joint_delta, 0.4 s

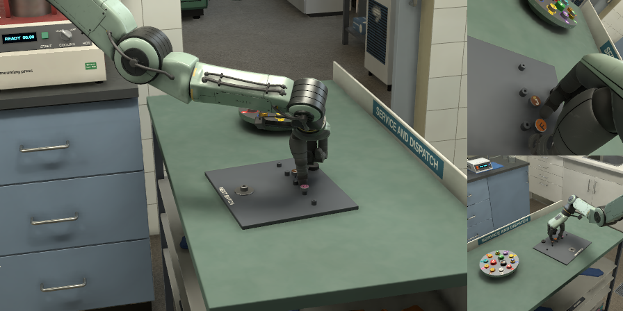R joints 30 39 44 40 -87 -97, 659 -185 912, 2 4 -100, 46 89 5, 13, tips 19 33 148, 21 79 150, 8 52 90, -13 49 79. Torso joints 788. Base. Camera 75 -1654 1640, 25 88 -39, 96 -29 -3

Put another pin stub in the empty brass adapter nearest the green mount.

R500500500500500500493t500504500i500493500m500500500r500500500 B500500500
